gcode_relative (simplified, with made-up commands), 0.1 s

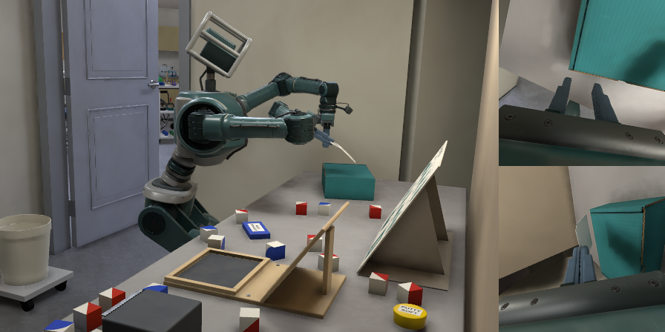R 460 -8 960, 89 0 -46, -46 0 -89, 0. L 453 182 922, 0 0 -100, 2 -100 0, 34. Base. Camera 368 -1817 1218, -10 98 -19, 99 11 3

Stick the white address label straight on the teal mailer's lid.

M100 (base) 5.6 12.0 0.1
